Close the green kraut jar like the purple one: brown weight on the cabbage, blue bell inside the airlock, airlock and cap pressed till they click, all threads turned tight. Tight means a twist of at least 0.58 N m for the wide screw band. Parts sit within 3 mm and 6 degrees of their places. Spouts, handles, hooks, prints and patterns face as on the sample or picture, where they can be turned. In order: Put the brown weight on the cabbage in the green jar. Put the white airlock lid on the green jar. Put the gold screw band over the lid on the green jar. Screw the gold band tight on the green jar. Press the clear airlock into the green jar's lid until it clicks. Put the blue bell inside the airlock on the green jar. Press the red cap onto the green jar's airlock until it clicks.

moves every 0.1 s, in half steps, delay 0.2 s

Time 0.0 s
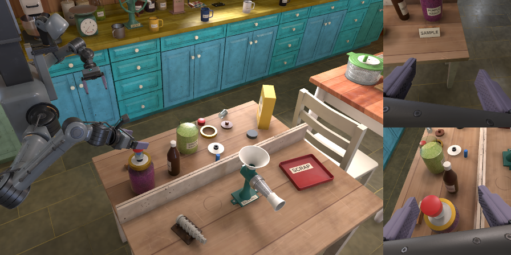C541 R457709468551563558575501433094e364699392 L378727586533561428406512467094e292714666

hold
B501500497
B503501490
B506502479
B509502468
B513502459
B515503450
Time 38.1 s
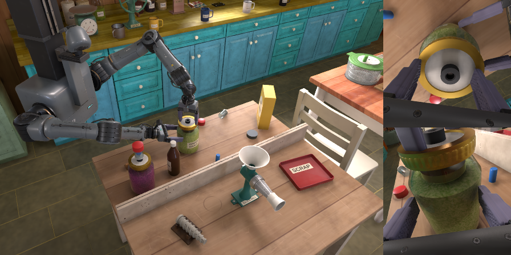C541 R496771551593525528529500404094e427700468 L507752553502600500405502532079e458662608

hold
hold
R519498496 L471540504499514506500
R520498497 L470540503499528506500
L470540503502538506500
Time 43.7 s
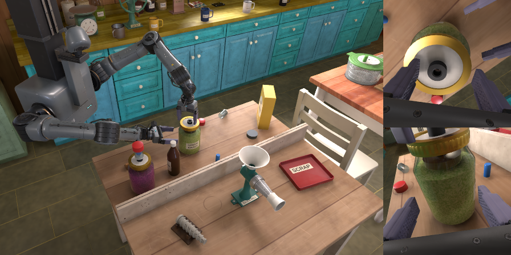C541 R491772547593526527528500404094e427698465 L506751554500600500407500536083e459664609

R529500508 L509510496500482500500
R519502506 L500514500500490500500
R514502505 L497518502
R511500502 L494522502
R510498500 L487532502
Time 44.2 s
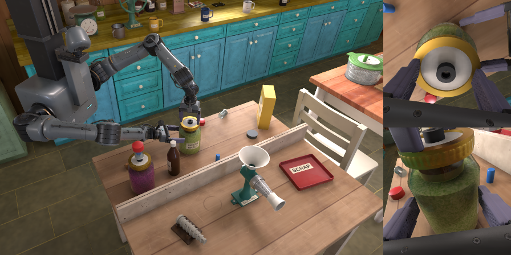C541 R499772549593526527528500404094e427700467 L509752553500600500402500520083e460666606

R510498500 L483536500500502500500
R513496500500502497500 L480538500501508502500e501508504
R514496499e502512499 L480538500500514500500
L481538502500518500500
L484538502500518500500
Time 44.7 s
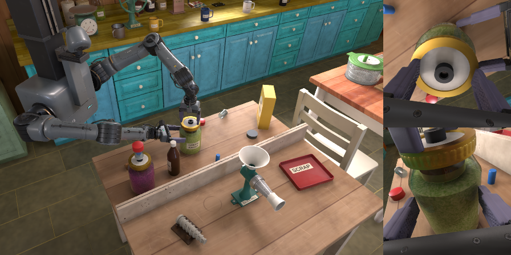C541 R500772550593525528529500404094e427700467 L509752552500600500403500524081e460665606

L485538504500518500500
L486538505500514500500
hold
hold
L490538507501506502500
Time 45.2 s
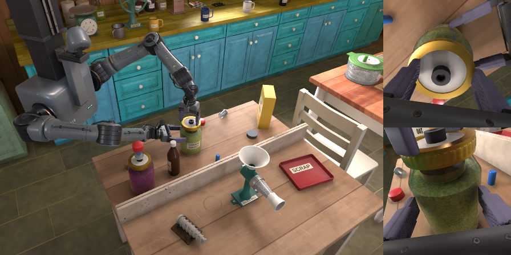C541 R500772550593525527528500404094e427702467 L509752552500600500406500535082e459664606

L493538508501510502500
L490538507501514502500
L489538508501518502500
L488538507501522502500
L488538507501522502500
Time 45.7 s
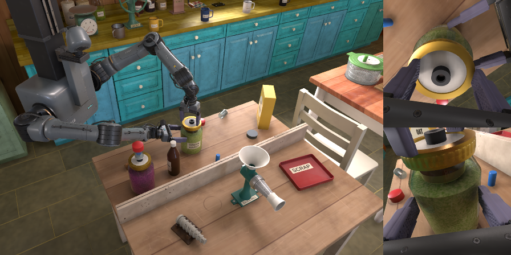C541 R501771550593525527528500404094e427702467 L509752552500600500409500541082e459664606

hold
hold
R492504496 L490534507501502502500
R484504495501500502500 L492528506500500500500
R472504493500500503500 L494520505
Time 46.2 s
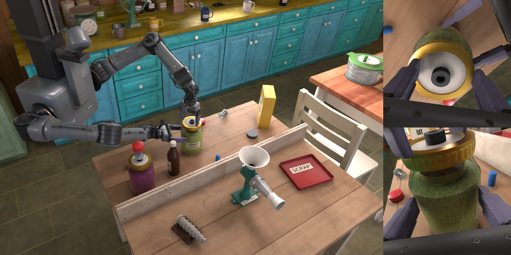C541 R501771550593525527528500404094e427702467 L509752552500600500413500549083e459664605

R467502492 L497512502
R461502492 L498502501
R463502490 L500492500
R477502492 L500492500
hold
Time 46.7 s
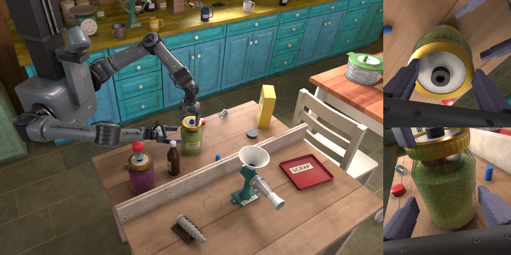C541 R494772548593526527528500404094e427700465 L509752552500600500413500549083e459664605

hold
L500500500
hold
hold
R482480496 L501474502
R470456490 L505450506502500499500
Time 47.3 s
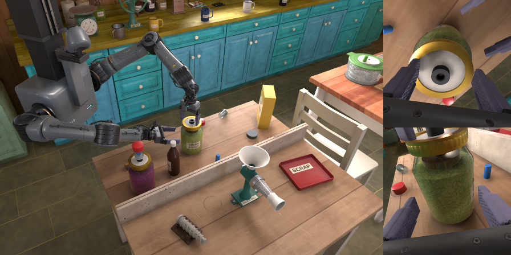C541 R492772547593526527528500404094e427699464 L509751552500600500413500549083e459663605

R487430482 L524456532504500495500
R513410478 L544478562506500491500
R528402471 L557502582509500488500
R531404462 L562522589509500486500
R528408447 L559536588509500486500
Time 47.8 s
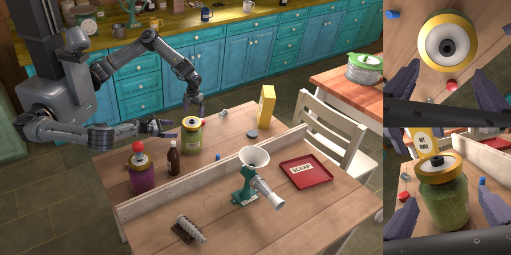C541 R490754543593526527528500404094e424694453 L516743562505600503413503549083e456659607

R524414439 L559540588509502486500
R520420430 L559544586509502486500
R518424424e456460438 L558548584509500486500e513546530
R516428418e449460438 L557552582509500486500e516554531
R511434414e444466439 L556556581508500487473e513552528
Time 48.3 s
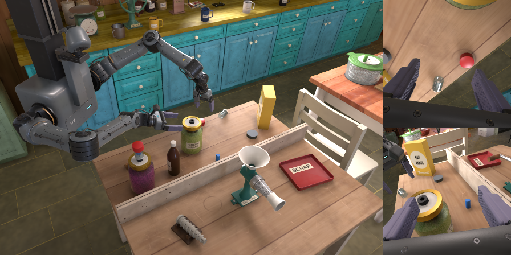C541 R497730526593526527528500404094e416687435 L532753586518598511414510551083e457665614

R508440411e442472439 L553558578508500487500e511550522
R508444407e438478441 L552560576508500487500e512554516
R506448408e436484445 L552562576508500487500e510554513
R504454412e440490453 L551564574508500487500
R502464429e451492464 L550564570508502487500
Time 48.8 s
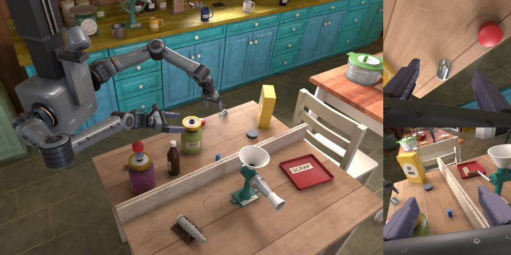C541 R500713502593526527528500404094e400678418 L547769609529594519416516552078e461679621

R502476449 L546562565509502488500
R502488473 L537550550506500491500
L527536532502500493500
R500500500 L515520516
L504506505
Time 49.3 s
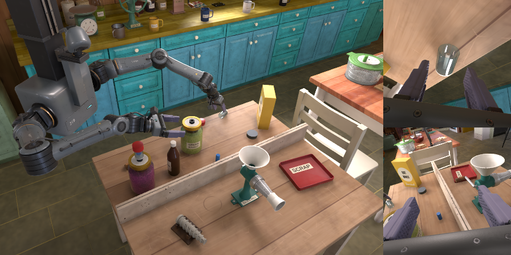C541 R501706487593526527528500404094e389677409 L558784626538589525418520553056e464693620

hold
hold
L508518504502500499500
L516536508
L519544508
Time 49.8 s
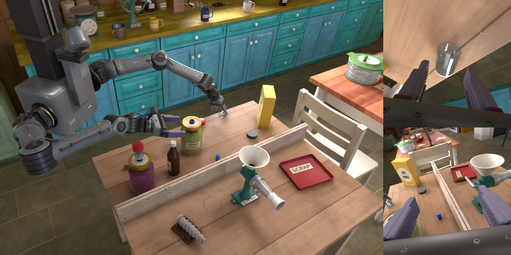C541 R501706488593526527528500404094e389677409 L560786627539589525418521553056e464695620

L519542508
L513532508
L509520506500500500460
L506510505500500500460
L503504500500500500460
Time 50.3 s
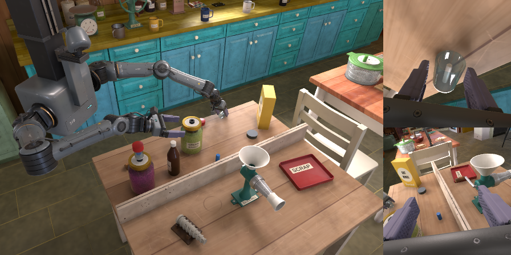C541 R501706488593526527528500404094e389677409 L564796630539589525418521554056e467706612

L501500502
L500500500499500498460
L500500500500500500460
L500500500500500500500
hold
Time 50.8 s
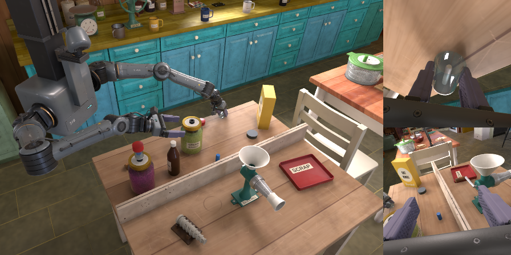C541 R501706488593526527528500404094e389677409 L565797630539589525418521553040e467708610

hold
hold
L498474497
L493446490498498497500
L482428473490496493500
